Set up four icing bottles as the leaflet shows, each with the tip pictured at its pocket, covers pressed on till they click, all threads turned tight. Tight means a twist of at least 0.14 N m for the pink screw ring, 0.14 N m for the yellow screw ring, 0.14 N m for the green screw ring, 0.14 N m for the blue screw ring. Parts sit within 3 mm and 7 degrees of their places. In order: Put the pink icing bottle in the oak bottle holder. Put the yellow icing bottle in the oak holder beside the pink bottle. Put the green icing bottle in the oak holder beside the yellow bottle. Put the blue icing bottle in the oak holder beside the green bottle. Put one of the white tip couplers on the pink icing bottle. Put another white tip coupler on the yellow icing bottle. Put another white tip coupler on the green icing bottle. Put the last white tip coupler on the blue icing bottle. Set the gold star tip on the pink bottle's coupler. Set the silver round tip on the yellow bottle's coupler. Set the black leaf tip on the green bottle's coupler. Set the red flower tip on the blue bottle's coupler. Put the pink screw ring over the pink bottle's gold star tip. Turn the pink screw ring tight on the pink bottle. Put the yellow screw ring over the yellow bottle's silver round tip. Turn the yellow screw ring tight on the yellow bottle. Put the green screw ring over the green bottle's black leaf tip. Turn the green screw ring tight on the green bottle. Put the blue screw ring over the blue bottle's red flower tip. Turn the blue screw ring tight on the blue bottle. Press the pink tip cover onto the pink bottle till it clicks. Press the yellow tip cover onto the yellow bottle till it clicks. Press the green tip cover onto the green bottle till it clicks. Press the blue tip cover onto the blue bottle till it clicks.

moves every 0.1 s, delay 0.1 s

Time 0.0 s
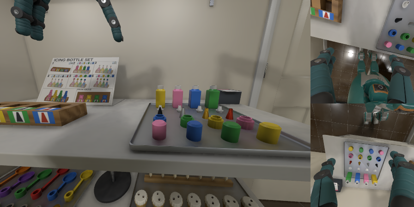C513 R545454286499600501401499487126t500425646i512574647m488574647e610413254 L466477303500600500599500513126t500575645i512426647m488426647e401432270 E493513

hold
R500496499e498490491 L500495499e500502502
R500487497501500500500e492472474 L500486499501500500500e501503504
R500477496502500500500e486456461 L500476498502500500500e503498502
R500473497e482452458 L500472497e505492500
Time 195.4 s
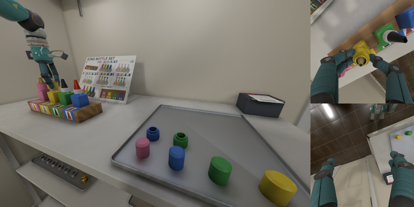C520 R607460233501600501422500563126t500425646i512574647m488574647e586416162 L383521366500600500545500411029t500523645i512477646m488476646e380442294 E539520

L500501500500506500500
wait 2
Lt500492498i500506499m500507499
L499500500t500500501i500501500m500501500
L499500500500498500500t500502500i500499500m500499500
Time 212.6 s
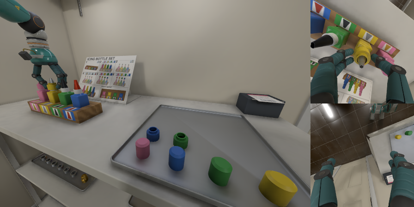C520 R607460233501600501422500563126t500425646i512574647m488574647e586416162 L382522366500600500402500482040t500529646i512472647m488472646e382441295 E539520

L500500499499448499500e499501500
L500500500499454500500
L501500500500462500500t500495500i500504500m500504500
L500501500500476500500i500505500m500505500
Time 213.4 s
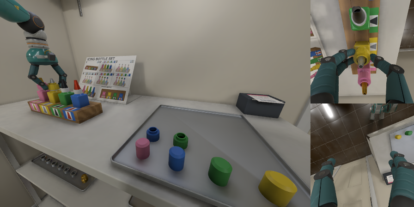C520 R607460233501600501422500563126t500425646i512574647m488574647e586416162 L382522366500600500454500411033t500527646i512477647m488477647e383440295 E539520

L500500500500502500500t500479493i500511497m500511497
L500500500500514500500t500473489i500516494m500516494
L500500500500528500500t500476490i500517494m500517494
L500500500501541500500t500476490i500518494m500518494
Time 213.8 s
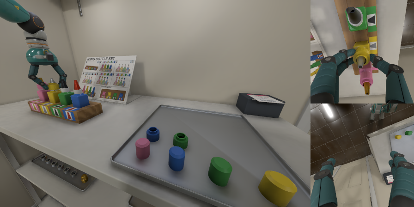C520 R607460233501600501422500563126t500425646i512574647m488574647e586416162 L382523366500600500442500419028t500523645i512477646m488478646e383440295 E539520

L500500500501550500500t500477491
L500500501500553500500
L500500501500554501500
L500500500501555501500
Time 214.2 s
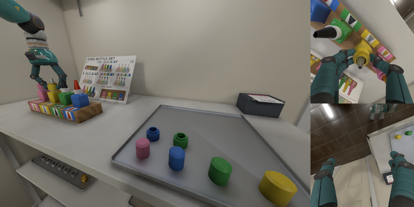C520 R607460233501600501422500563126t500425646i512574647m488574647e586416162 L382523366500600500402500479028t500523645i512477646m488478646e382441295 E539520

L501500500501555500500
L501500500501555500500
L500500501501555500500e497504499
L500500500501555501500
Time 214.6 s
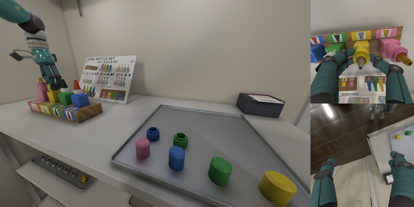C520 R607460233501600501422500563126t500425646i512574647m488574647e586416162 L383523366500600500419500558028t500523645i512477646m488478646e382441295 E539520

L501500500501555501500
L500500500501555500500
L500500500501555500500
L500500500501555500500
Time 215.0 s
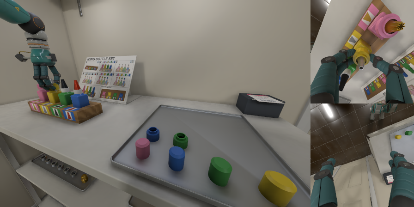C520 R607460233501600501422500563126t500425646i512574647m488574647e586416162 L383523366500600500487500599028t500523645i512477646m488478646e381442295 E539520

L500500500501555500500
L501500500501555500500
L501500500501555500500
L500500500502555500500
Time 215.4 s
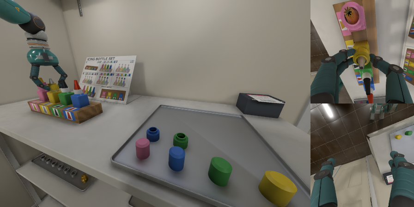C520 R607460233501600501422500563126t500425646i512574647m488574647e586416162 L383523366500600499564500576028t500523645i512477646m488478646e381442295 E539520

L500500500502555500500
L500500500501555500500
L500500500501555500500e497504499
L500500500501554500500
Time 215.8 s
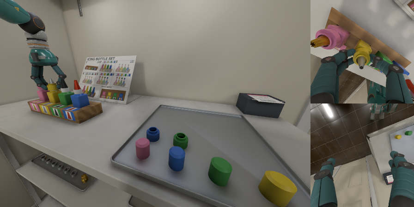C520 R607460233501600501422500563126t500425646i512574647m488574647e586416162 L383523366500600500600500505028t500523645i512477646m488478646e381442295 E539520

L500500500501553500500
L500500500500548500500
L500500500500540500500
L500500500500531500500
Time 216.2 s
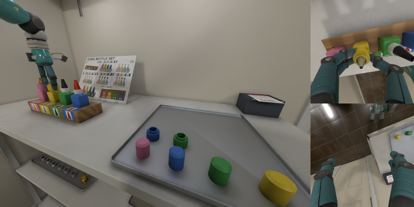C520 R607460233501600501422500563126t500425646i512574647m488574647e586416162 L383523366500600500577500436028t500523645i512477646m488478646e380443294 E539520

L501500501501524499500
L502500502500514499500i500520493m500513495
hold
hold
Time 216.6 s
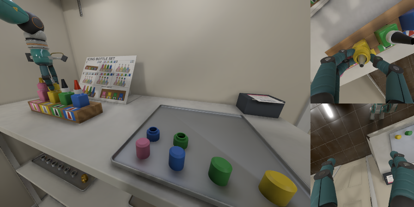C520 R607460233501600501422500563126t500425646i512574647m488574647e586416162 L382523366500600499557499418027t500523645i512476646m488481646e380443294 E539520

L502500501501501500500
Lt500483494i500515495m500509497
Lt500495499i500505499m500503499
Lt500501500i500499500m500499500
Lt500502500i500498500m500498500
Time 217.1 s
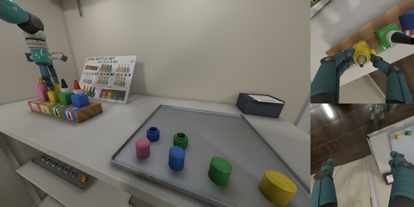C520 R607460233501600501422500563126t500425646i512574647m488574647e586416162 L382523366500600500557500418028t500523645i512476647m488480646e380443294 E539520

Lt500503500i500496500m500497500
Lt500504500i500495500m500495500
Lt500505500i500497500m500493500
Lt500503500m500493501
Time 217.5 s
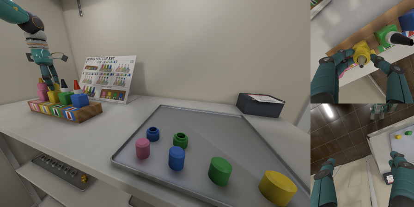C520 R607460233501600501422500563126t500425646i512574647m488574647e586416162 L383523366500600500556500417035t500527646i512472647m488477646e380443294 E539520

L500500500m500496501
L500497500t500501500i500499500
L500487500m500499500
L500475499
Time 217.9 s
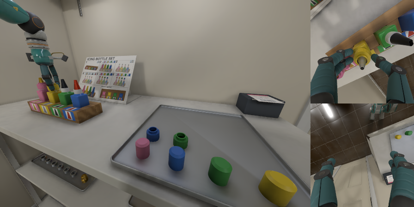C520 R607460233501600501422500563126t500425646i512574647m488574647e586416162 L383523366500600500556500417042t500530646i512471647m488470647e380443294 E539520

L504466497
L511463494500499500500
L526471488499497500500
L539481483499495500500e496495489
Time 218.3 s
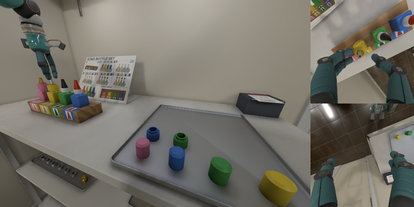C520 R607460233501600501422500563126t500425646i512574647m488574647e586416162 L385509365500600501557500418043t500531646i512470647m488470647e379440291 E539520

L546491480500494500500
L548498479500493500500
L549503478499493500500
L549505478499493500500
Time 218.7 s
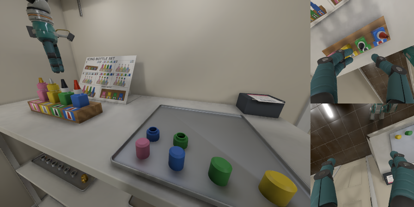C520 R607460233501600501422500563126t500425646i512574647m488574647e586416162 L404504357500600501564501423044t500531646i512470647m488470647e378437287 E539520

L548505478499494499500
L548505478499494499500
L549505479500493499500
L549505479500493500500
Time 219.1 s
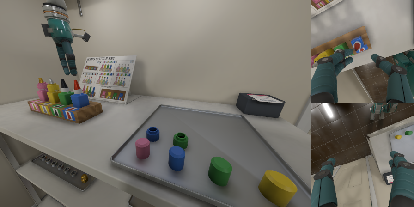C520 R607460233501600501422500563126t500425646i512574647m488574647e586416162 L425506347500600500571500429044t500531646i512470647m488470647e380438289 E539520

L548505479499493500500
L548506479499493499500
L549505479500494499500
L548505478500494500500
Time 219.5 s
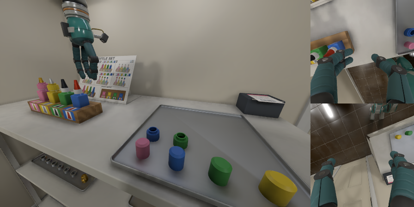C520 R607460233501600501422500563126t500425646i512574647m488574647e586416162 L447509338500600500578500437044t500531646i512470647m488470647e384443298 E539520

L548505478500493500500
L549505479500493499500e532521534
L549505480500493499500e539519533
L549505479499494500500e544520532
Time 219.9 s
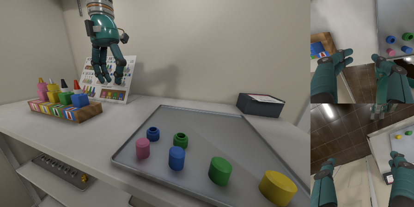C520 R607460233501600501422500563126t500425646i512574647m488574647e586416162 L468511328500600500583500445044t500531646i512470647m488470647e395453313 E539520

L548505478499494500500e546518528
L548506479500493500500
L548506479500493500500
L548508479500493499500
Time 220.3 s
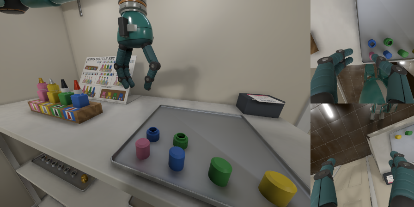C520 R607460233501600501422500563126t500425646i512574647m488574647e586416162 L490513319500600500588500453044t500531646i512470647m488470647e416461326 E539520

L547512479500494499500
L544519481500494500500
L535528485500496500500
L524535490500497499500
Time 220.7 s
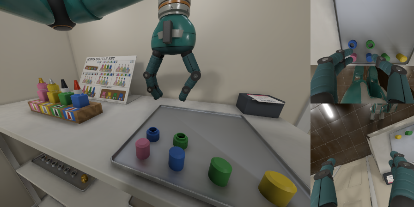C520 R607460233501600501422500563126t500425646i512574647m488574647e586416162 L510519310499600500592501462044t500531646i512470647m488470647e439468331 E539520

L511536495
L503530499
L500520500
L500512500
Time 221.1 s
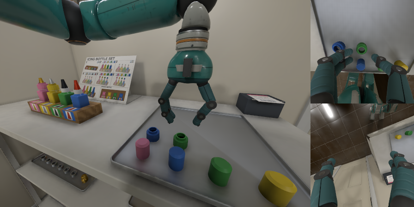C520 R607460233501600501422500563126t500425646i512574647m488574647e586416162 L517533307500600500593500464044t500531646i512470647m488470647e446476331 E539520

L500506500
hold
L500501500
hold
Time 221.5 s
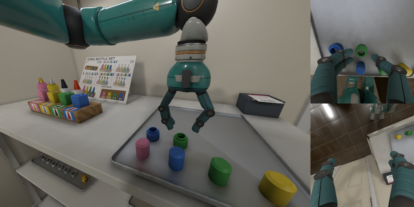C520 R607460233501600501422500563126t500425646i512574647m488574647e586416162 L517537307500600500593500464044t500531646i512470647m488470647e445478331 E539520

hold
L500502500
L499511499
L499521499
L499524499
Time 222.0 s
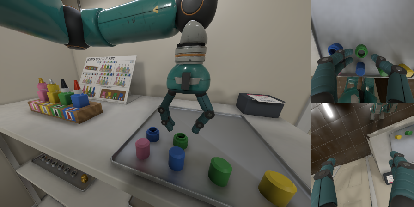C520 R607460233501600501422500563126t500425646i512574647m488574647e586416162 L517539307500600500593500464044t500531646i512470647m488470647e445479331 E539520

L500521499t500495500i500504500m500504500
L500513499i500505500m500505500
Lt500495500i500505500m500505500
Lt500495500i500505500m500505500
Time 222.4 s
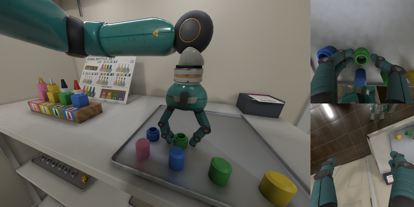C520 R607460233501600501422500563126t500425646i512574647m488574647e586416162 L516547307500600500593500464038t500528646i512473647m488472647e445484330 E539520

Lt500495500i500505500m500505500
Lt500499500i500505500m500505500
Lt500494498i500504499m500504499
Lt500488495i500508497m500508497
Lt500482493i500512496m500512496
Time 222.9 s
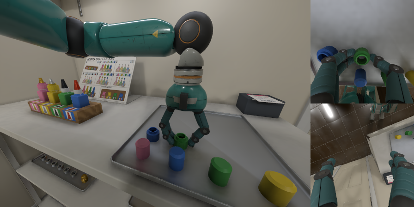C520 R607460233501600501422500563126t500425646i512574647m488574647e586416162 L516547307500600500593500464032t500526646i512476647m488476647e445484330 E539520

L500498501
L498489501500499500500i500513496m500513496
L493479503500498500500t500484495
L482471508500493500500
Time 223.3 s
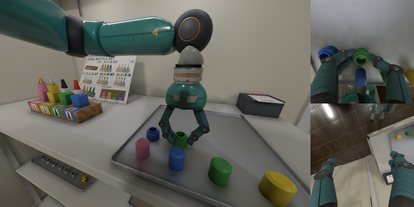C520 R607460233501600501422500563126t500425646i512574647m488574647e586416162 L516546307500600500593500464030t500523645i512477647m488476647e445483330 E539520

L471468513500487500500e468475501
L464473516499483500500e460475499
L462479517499482500500e458479495
L462484517500482501500
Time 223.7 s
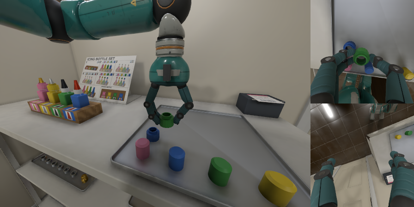C520 R607460233501600501422500563126t500425646i512574647m488574647e586416162 L505533312501600500598499481029t500523645i512477647m488476647e432473331 E539520

L463485517500482501500
L462488516499482500500
L462488517500482500500
L462488517500482501500
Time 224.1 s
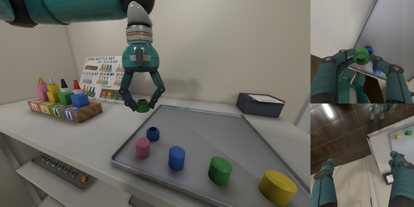C520 R607460233501600501422500563126t500425646i512574647m488574647e586416162 L488526319501600500600499509029t500523645i512477647m488476647e413465326 E539520

L463488517500482501500
L462487517500482500500
L462488517500482500500
L462488517500482501500
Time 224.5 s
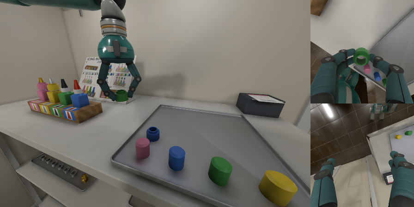C520 R607460233501600501422500563126t500425646i512574647m488574647e586416162 L472521327500600500593500535029t500523645i512477647m488476647e397456316 E539520

L463488517500482501500
L462488518500482500500
L462488517500482500500
L462487517500482500500
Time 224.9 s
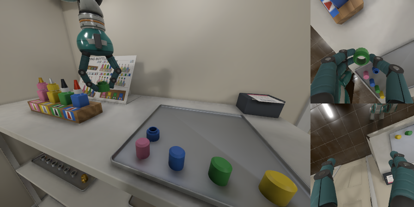C520 R607460233501600501422500563126t500425646i512574647m488574647e586416162 L455516335500600500580500560029t500523645i512477647m488476647e387447304 E539520

L463488517500482500500
L463488518500482500500
L462488518500482500500e491492483
L462487517500482500500
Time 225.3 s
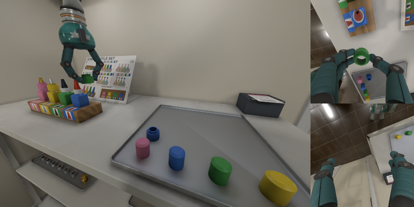C520 R607460233501600501422500563126t500425646i512574647m488574647e586416162 L438510342500600500561500579029t500523645i512477647m488476647e382440294 E539520

L462488517500482500500
L462490517499482501500
L463490518500482501500
L463492517500482500500
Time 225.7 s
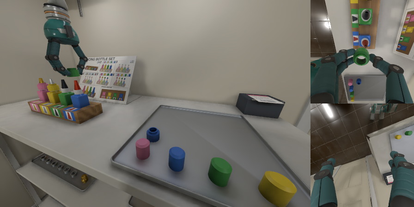C520 R607460233501600501422500563126t500425646i512574647m488574647e586416162 L421505350500600500537500593029t500523645i512477647m488476647e379438288 E539520

L463495516500483500500
L468501515500485500500
L474507513500487501500
L484509508501492501500
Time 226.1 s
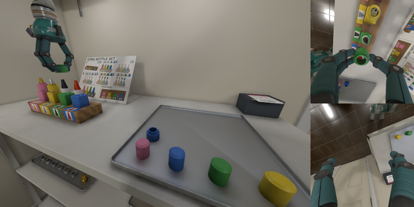C520 R607460233501600501422500563126t500425646i512574647m488574647e586416162 L406503357501600499512500599029t500523645i512477647m488476647e379437287 E539520

L492509504
L497506501
L500504500
hold
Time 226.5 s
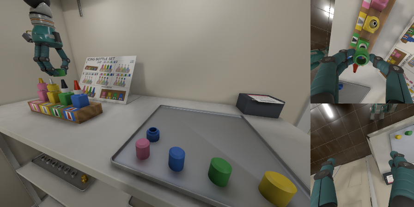C520 R607460233501600501422500563126t500425646i512574647m488574647e586416162 L401507359500600500505500600029t500523645i512477647m488476647e379437288 E539520

L500501500
hold
hold
hold
L501506502
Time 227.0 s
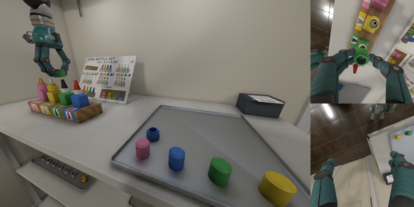C520 R607460233501600501422500563126t500425646i512574647m488574647e586416162 L401507359500600500505500600029t500523645i512477647m488476647e379437288 E539520

L502512503
L502517503
L501519501
L501517500500500499500
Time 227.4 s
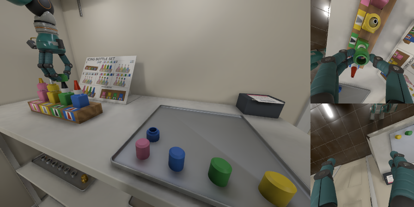C520 R607460233501600501422500563126t500425646i512574647m488574647e586416162 L402513360500600500505500600029t500523645i512477647m488476647e380438290 E539520

L500513500
L500509500500500500500
L500505500
hold
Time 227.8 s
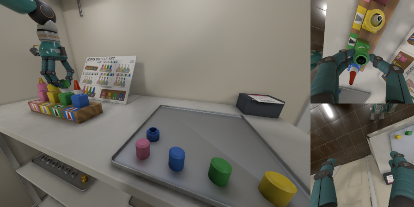C520 R607460233501600501422500563126t500425646i512574647m488574647e586416162 L402518360500600500505500600029t500523645i512477647m488476647e380439291 E539520

hold
hold
L500502500
L500504500
L500505500
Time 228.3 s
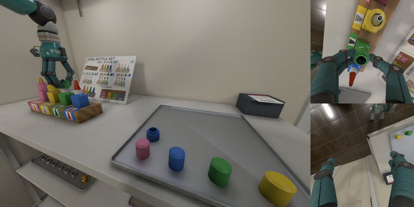C520 R607460233501600501422500563126t500425646i512574647m488574647e586416162 L402519360500600500505500600029t500523645i512477647m488476647e380439291 E539520

L500505500
L500504500
L500503500500502500500
L500502500500512500500
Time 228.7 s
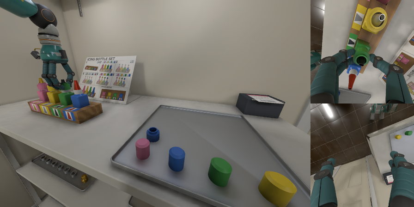C520 R607460233501600501422500563126t500425646i512574647m488574647e586416162 L402521360500600500506500600029t500523645i512477646m488477646e380439291 E539520

L501502500500525500500
L501502500500538500500
L501502500500547500500e498505500
L501502500501550500500
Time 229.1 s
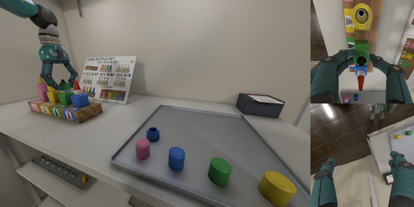C520 R607460233501600501422500563126t500425646i512574647m488574647e586416162 L402521360500600500546500589029t500523645i512477646m488477646e380440292 E539520

L501502500501551500500
L500502499501552500500
L500502499500552500500
L500502500500551500500
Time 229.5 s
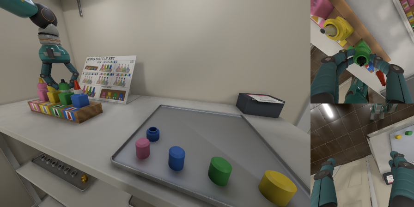C520 R607460233501600501422500563126t500425646i512574647m488574647e586416162 L402521360500600500595500532029t500524645i512477646m488477646e380440291 E539520

L500502500501551500500
L500502499501551500500
L500502500500552500500
L499502500500552500500e498504500
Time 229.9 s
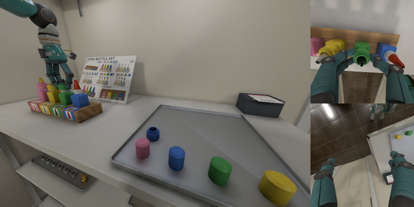C520 R607460233501600501422500563126t500425646i512574647m488574647e586416162 L402521359500600500591500458029t500523645i512477646m488477646e379440291 E539520

L499502500501551500500
L500502500501551500500
L499502500500550500500
L499502500500543500500
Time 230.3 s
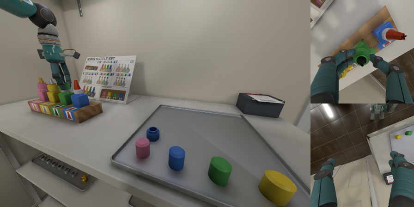C520 R607460233501600501422500563126t500425646i512574647m488574647e586416162 L402521359500600500537500407029t500524645i512477646m488477646e379441291 E539520

L500502501500533500500
L500502501500519500500
hold
hold
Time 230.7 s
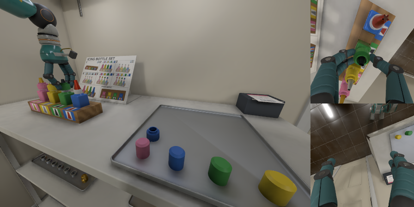C520 R607460233501600501422500563126t500425646i512574647m488574647e586416162 L402521359500600500498500400029t500524645i512477646m488477646e379441291 E539520

Lt500488496i500510497m500510497
L500501501500499500500t500496499i500503499m500503499
L500501501500498500500t500501500i500499500m500499500
L500501501500494500500t500502500i500498500m500498500
L500501501500482500500t500503500i500496500m500496500
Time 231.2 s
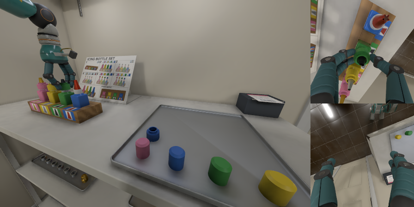C520 R607460233501600501422500563126t500425646i512574647m488574647e586416162 L402521359500600500500500400031t500525645i512477646m488476646e379441291 E539520

L500501500500469500500
L500500500500458500500m500498500e499501500
L501499500499450499500t500501500
L501500500499446499500m500499500
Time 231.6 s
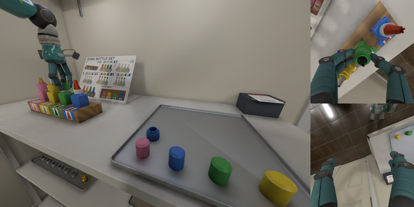C520 R607460233501600501422500563126t500425646i512574647m488574647e586416162 L401521359500600500541500409038t500528645i512473646m488473646e379441291 E539520

L500501500499446500500
L501500500499446500500
L500499500500446500500
L500500501500446500500
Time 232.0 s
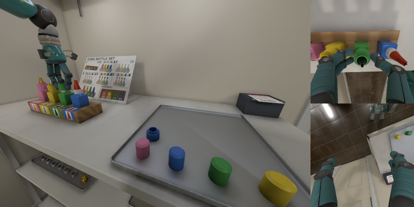C520 R607460233501600501422500563126t500425646i512574647m488574647e586416162 L402521359500600499594499467039t500528645i512473646m488472646e379441291 E539520

L500500501499446500500e500502501
L500500501499445500500
L500500500499446500500
L500500500499446500500
